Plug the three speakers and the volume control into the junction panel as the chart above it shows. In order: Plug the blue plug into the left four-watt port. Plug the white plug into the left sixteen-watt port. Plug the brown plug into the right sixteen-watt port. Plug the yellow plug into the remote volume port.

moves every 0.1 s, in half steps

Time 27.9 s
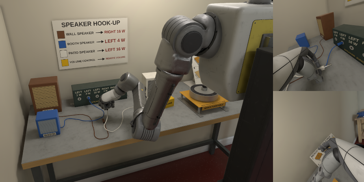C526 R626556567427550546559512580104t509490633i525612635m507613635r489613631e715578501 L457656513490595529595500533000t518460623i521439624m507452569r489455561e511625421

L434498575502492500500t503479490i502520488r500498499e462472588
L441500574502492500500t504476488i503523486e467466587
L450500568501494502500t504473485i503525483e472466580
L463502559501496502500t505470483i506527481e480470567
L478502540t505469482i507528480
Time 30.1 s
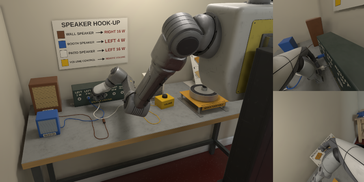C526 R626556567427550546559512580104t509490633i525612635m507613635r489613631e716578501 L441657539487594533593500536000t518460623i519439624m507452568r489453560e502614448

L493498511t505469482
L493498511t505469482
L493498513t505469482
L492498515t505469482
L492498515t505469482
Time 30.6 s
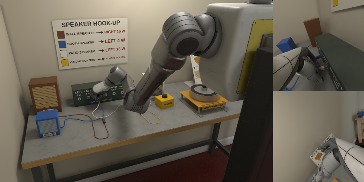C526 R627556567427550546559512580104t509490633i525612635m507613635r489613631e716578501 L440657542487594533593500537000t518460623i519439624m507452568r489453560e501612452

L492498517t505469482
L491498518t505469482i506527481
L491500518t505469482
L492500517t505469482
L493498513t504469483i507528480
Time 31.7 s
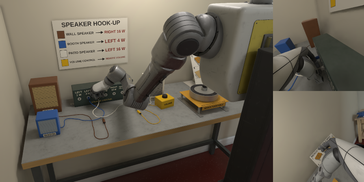C526 R627555567427550546559512580104t509490633i525612635m507613635r489613631e715578501 L439657545487594533593500536000t518460623i519439624m507452568r489453560e501609456

L497500503
L500500498t500501500
Lt500501500i500499500
L502498492t499503500i499497500
L503490488t499507500i499493500m500501504r500501503
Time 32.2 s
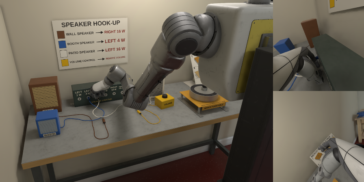C526 R627556567427550546559512580104t509490633i525612635m507613635r489613631e716578501 L439657546487593533593500536002t517462623i519436624m507452568r489453560e501610455

L506476485t499508500i499490500m500502507r500503506
L511458472i499494500m500501509r500503507
L517450455502500500500m500500507r500502507e498520458
L527464430508500502500m500499505r500501505
L536486410511502505500
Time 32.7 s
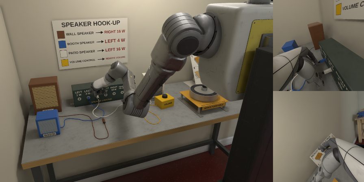C526 R626556567427550546559512580104t509490633i525612635m507613635r489613631e716578501 L443648536487592536593500536013t516470623i518428624m507453578r489457569e502616444

L539504400515502506500m499500502r500500502
L541512399515502506500e535540383
L541516401515502506500e537532381
L541516401515502506500e542524380
L541516401517502506500e546516378
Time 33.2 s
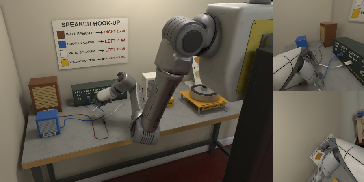C526 R627556567427550546559512580104t509490633i525612635m507613635r489613631e715578501 L453650510483586548594500534013t516470623i518428624m506453580r489457571e511626412

L541518401517502506500e550506378
L540526405515502506500e551498385
L535532414513502505500e548492394
L526530434512502503500e538490421
L517524457510500502500e527490449
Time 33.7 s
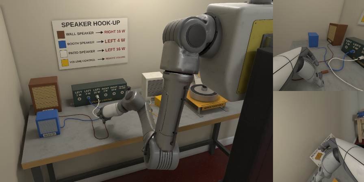C526 R627555567427550546559512580104t509490633i525612635m507613635r489613631e715578501 L463656488480578559595500532013t516470623i518428624m506453580r489457571e523625383

L508516477
hold
hold
hold
L494500507493502496500
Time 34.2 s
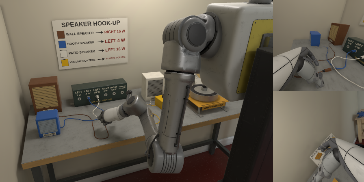C526 R626556567427550546559512580104t509490633i525612635m507613635r489613631e715578501 L463658485479576561594500533013t516470623i518428624m506453580r489457571e525624380

L486502517485502494500
L477502527479500493500
L474504531475500492500
L475508533471500491500
L476512531472500489500e456502572
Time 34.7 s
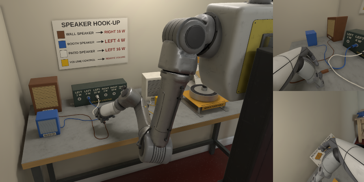C526 R626556567427550546559512580104t509490633i525612635m507613635r489613631e715578501 L458660492485588545595500532013t516470623i518428624m506453580r489457571e517626394

L482516522474502489500
L488520514479502493500
L494524507487500495500
L498526501492500498500t500498500i500502500
L498520500t501494500i501505500
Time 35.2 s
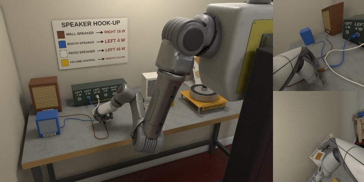C526 R626556567427550546559512580104t509490633i525612635m507613635r489613631e715578501 L456667496490595529595500531013t516470623i518428624m506453580r489457571e512626405

L499512498500500500500
L500506498t501494500i501505500
Lt501494500i500505500
L499500498t501494500i500505500
L499502498t501494500i500505500
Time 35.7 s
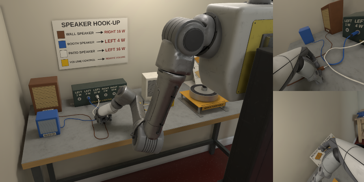C526 R627556567427550546559512580104t509490633i525612635m507613635r489613631e715578501 L456668496490595529595500531000t518461623i519435624m506453580r489457571e512626405

Lt501494500i501506500
L500502498t501494497i501506497
Lt502483492i503517490m500500498r500500497
Lt503473485i505526482m501500496
Lt504469482i506528480r500500497
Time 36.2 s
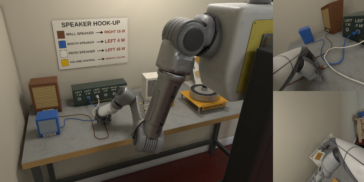C526 R627556567427550546559512580104t509490633i525612635m507613635r489613631e715578501 L456669496490595529595500531000t518459623i519438624m507453578r489457569e512626405

Lt504470483i506527482m500500497r500500497
Lt503475488i504522487m500500497r500500497
L503496488t502481491i503517491m500500497r500500497
L506494477t501485493i502514493m500500497r500499497
L509480465t502484493m500500497r500499497
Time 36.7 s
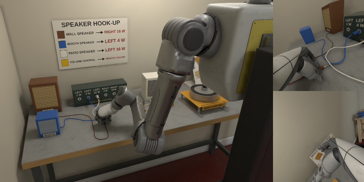C526 R626556567427550546559512580104t509490633i525612635m507613635r489613631e715578501 L456669495490595529595500531000t518459623i519438624m507453573r489457565e513626403

L512462458t502484493m500500497r500499497e503498464
L511446470t502484493m500500497r500499497e497498477
L506434491500498500500t502481491i503517491m500499497e495498505
L507444522t502478488i504520488r500499499e493500535
L514470551500498500500t503475486i505523486m500498499r500498499e496502559
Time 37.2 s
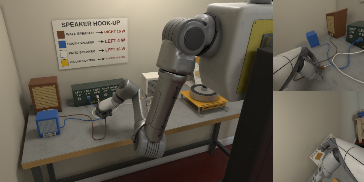C526 R627555567427550546559512580104t509490633i525612635m507613635r489613631e715578501 L459655490490595530595500532000t518458623i520437624m507452568r489455561e513626401

L518490568500496500500t503473484i504525483e501504570
L522498571t504470482i505528481e505502573
L522502571t503475487i505523486m500500499e505498571
L522502569502498500500t502480490i503518490r500500499e498494567
L522502569t502485493i503514493e480488563
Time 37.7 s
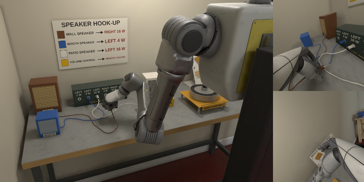C526 R627556567427550546559512580104t509490633i525612635m507613635r489613631e715578501 L465655509489595529594500535000t518458623i520437624m507451567r489453560e514626419

L520502569502498500500t502482491i502517491e482486566
L518502568500496498500t502483491i500516491e496486569
L520502571t502481490i501517490r500500501
L520502571502498500500t503478489i503520488
L515502572502498500500t504476487i501523486m500500501
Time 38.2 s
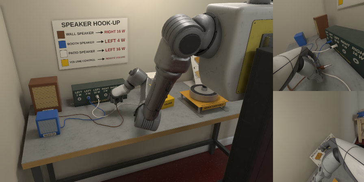C526 R626556567427550546559512580104t509490633i525612635m507613635r489613631e715578501 L471656529488595530593500537000t518458623i522437624m507451567r489453560e514622437

L502504566t504473485i503525484
L489504563t504470482i506527482
L484502550502500500500t505469481i507528480
L487500530t505469481
L493500513t505469481
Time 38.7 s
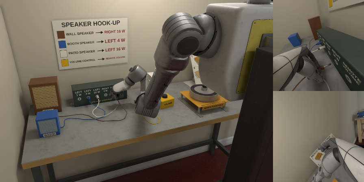C526 R626556567427550546559512580104t509490633i525612635m507613635r489613631e715578501 L470657544488595530592500538000t518458623i519437624m507451568r489453560e514616452

Lt505469481
Lt505469481
L499498496t505469481
Lt505469481
Lt505469481
Lt505469481
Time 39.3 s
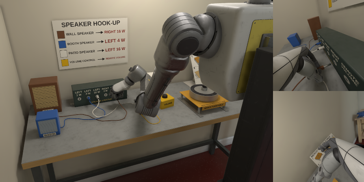C526 R627556567427550546559512580104t509490633i525612635m507613635r489613631e716578501 L469657545488595530593500538000t518458623i519438624m507451568r489453560e514616452

L498498500t505469481
L498496510t505469481
L496496516502502500500t505469481
L496498516t505469481e490490514
L493498511502502500500t504471483i506526483
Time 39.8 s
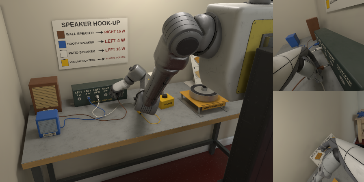C526 R627556567427550546559512580104t509490633i525612635m507613635r489613631e715578501 L469657548488594531593500537000t518458623i519438624m507451568r489453560e513615454

L491498510t503476487i504521487m500500499r500500499
L492498508t502481491i503516492m500499498r500499498
L493498511t502484492i502514493r500500499
L495496513t502484492m500500499
L495498511t503484492m500501501r500501501
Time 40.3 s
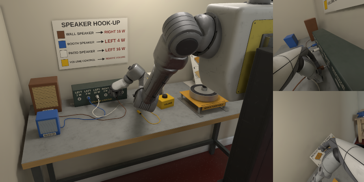C526 R627556567427550546559512580104t509490633i525612635m507613635r489613631e716578501 L467657551488594531593500537000t518459623i519437624m507451566r489453559e512613458

L493498513t503482491i503515492
L493498513t503479489i504518490
L492498515t503476488i504521488
L492498517t504474486i505523486
L492500517t504471483i506526483
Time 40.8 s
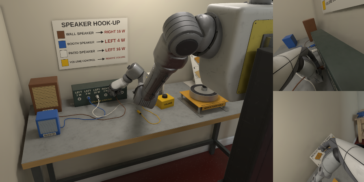C526 R627555567427550546559512580104t509490633i525612635m507613635r489613631e715578501 L466657555488594531593500537000t518459623i519437624m507451567r489454560e512610461

L491498518t505468481i506528481
L492498517t505468481
Lt504469482i507528480
Lt504469482
L493498513t504469482
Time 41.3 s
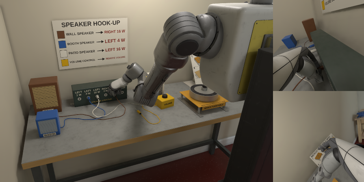C526 R627555566427550546559512580104t509490633i525612635m507613635r489613631e715578501 L466657555488594531593500537000t518459622i519438623m507451567r489454560e512609463

Lt504469482
Lt503477489i505521487
L496498509t500493497i501507497
L497498505t500501500i500499500
L497498503
L500500498t500501500i500499500
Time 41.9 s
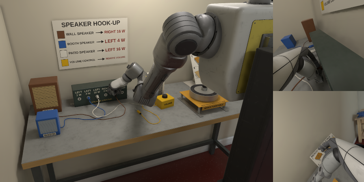C526 R626556567427550546559512580104t509490633i525612635m507613635r489613631e715578501 L465657557488594531593500537000t518460622i519436624m507451567r489454560e511609463

L502500492t500501500i500499500
L502496490t499504500i499497500
L503486488t499509500i499493500m500501504r500502504
L506474485t499509500i499491500m500501506r500503507
L517458473i499495500m500500508r500502508
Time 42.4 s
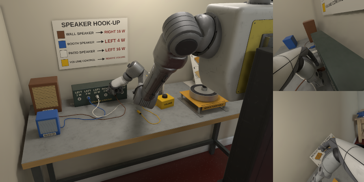C526 R627556567427550546559512580104t509490633i525612635m507613635r489613631e716578501 L467653554488594531593500537012t517469622i518428624m507453572r489456565e512610461

L534452461502498500500i500499500m500500507r500501506
L557468444507496504500m500500506r500500505e523536448
L574488432513494507500m500501505e536544430
L582504427515494508500
L584512428517494508500
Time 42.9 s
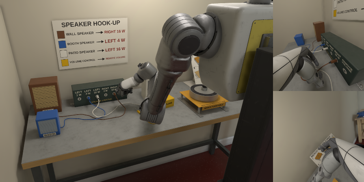C526 R627556567427550546559512580104t509490633i525612635m507613635r489613631e716578501 L483648538482590540592501540013t516470622i518428624m507453580r489456571e519620445

L584516428517492508500
L583518430515492508500e553528425
L583518430515492506500e551522426
L581520429515492506500e551518424
L578526433515494508500e549512427
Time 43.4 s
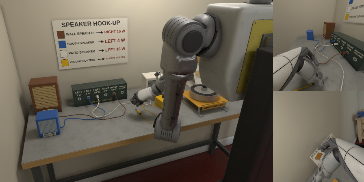C526 R627556567427550546559512580104t509490633i525612635m507613635r489613631e715578501 L505652520473582551589500546013t516470622i518428624m507453580r489456571e533628423

L570530439515494508500e543508434
L551530453511496505500
L532524469508496502500
L516514483504498501500
hold
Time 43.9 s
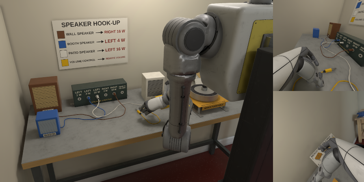C526 R627556567427550546559512580104t509490633i525612635m507613635r489613631e715578501 L515658511468576556587500549013t516470622i518428624m507453580r489456571e541629411

hold
hold
L490500506493500496500
L482502516486500490500
L473502524481500487500
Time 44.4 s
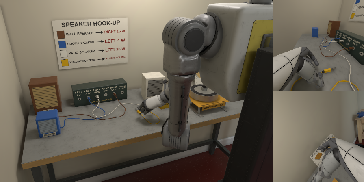C526 R627556567427550546559512580104t509490633i525612635m507613635r489613631e715578501 L513659514472581551587500549013t516470622i518428624m507453580r489456571e540629414

L471504528477500486500e473494559
L471508528475500486500e459490566
L469512527475498486500e465488566
L476516521477498486500
L486520513481500487500
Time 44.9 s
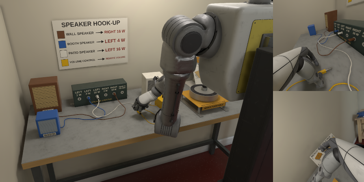C526 R626556567427550546559512580104t509490633i525612635m507613635r489613631e715578501 L506663520482594531587500550013t516470622i518428624m507453580r489456571e534626430

L493524504487500493500
L496524499495500497500t500498500i500502500
L499518498t501495500i501505500
L499512498t501495500
L499506498t501495500i501505500
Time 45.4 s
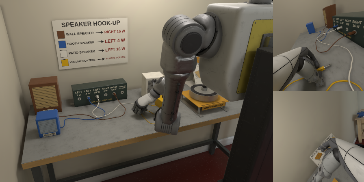C526 R627556567427550546559512580104t509490633i525612635m507613635r489613631e715578501 L506668521485595527587500550007t517466622i519433624m507453580r489456571e534626433

L499502498t501495500i500505500
L499500498t501495500i500505500
L499500498t501495500i500505500
L499502498t501495500i501505500
L499502498t500499499i500501499
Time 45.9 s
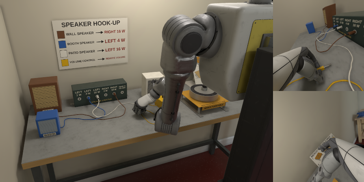C526 R627556567427550546559512580104t509490633i525612635m507613635r489613631e715578501 L506669521485595527587500550000t518461623i519438624m507453580r489456571e534626433

Lt501488495i502511494m500500498r500500499
L499502498t502477488i504521486m500500496r500500497
Lt504469483i506527480
Lt504470484i506527481m500500496r500500497
Lt504470484i506528481m500500497r500500497
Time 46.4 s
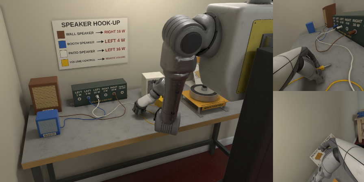C526 R627556567427550546559512580104t509490633i525612635m507613635r489613631e715578501 L505669521485595527587500550000t518460622i519438623m507453576r489456568e534626433

L499488498t504470484m500500497r500500497
L496476501t504470483m500500497r500500497
L487458509500502500500t504469483m500500497r500499497
L476442521500504500500t504469482m500500497r500499497e477492527
L458446537500506500500t504469482m500500497r500499497e462486538
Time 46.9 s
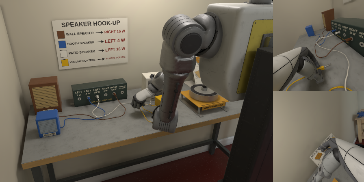C526 R627556567427550546559512580104t509490633i525612635m507613635r489613631e715578501 L502659524485595527588500548000t518460623i519439624m507453571r489455563e532625436

L439464555502510500500t504470482m500499497r500499498e453480548
L430482567502512500500t504470482r500499498e452476554
L429494573502512500500t504470482r500499499e453470558
L440500570502510500500t504469483m500499499r500499499e459468558
L454502563502508500500t504469483
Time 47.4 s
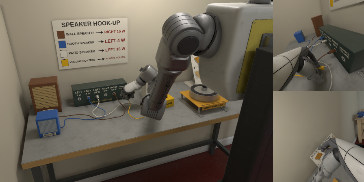C526 R626556567427550546559512580104t509490633i525612635m507613635r489613631e715578501 L486657543488595529592500540000t518460623i519439624m507452568r489454560e520618450

L470500548t504469482
L482500531t504470482
L493500513t504470482
L498500501t504470482
Lt504470482
L499498498t504470482
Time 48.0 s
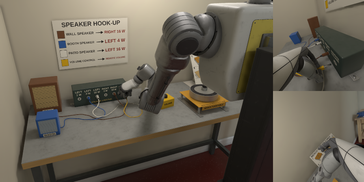C526 R627556567427550546559512580104t509490633i525612635m507613635r489613631e716578501 L482657550488595529592500539000t518460623i519439624m507451568r489454560e518614457

Lt504470482
Lt504470482
L498498500502502500500t504470482
L496498507t504470482
L494498515502502500500t504470482
L494498515504502501500t504470482
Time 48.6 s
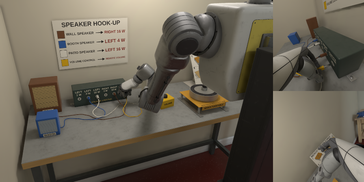C526 R627556567427550546559512580104t509490633i525612635m507613635r489613631e715578501 L482657552488594531593500537000t518459623i519439624m507451568r489454560e518614458

L493498511t504470482
L494498509502502500500t504470482
L494498509t504470482
L493498511t504470482
L493498513t504470482
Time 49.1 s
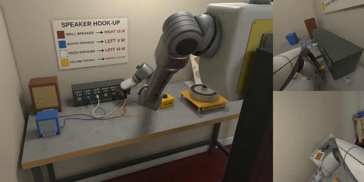C526 R627556567427550546559512580104t509490633i525612635m507613635r489613631e715578501 L480657556488594532593500536000t518459623i519439624m507451568r489454560e517612461

L493498511t504470482
L493498513t504470482
L493500513t504470482
L492498515t504470482
L492498517t504470482
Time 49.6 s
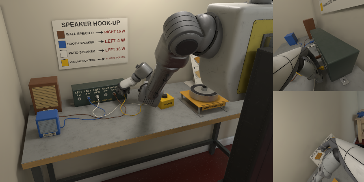C526 R627555566427550546559512580104t509490633i525612635m507613635r489613631e715578501 L479657559488594532593500536000t518459623i519439624m507451568r489454560e517610464

L491500518t504470482
L489498518t504470483
L492498515t504470483
L492498515t504470483
Lt504470483
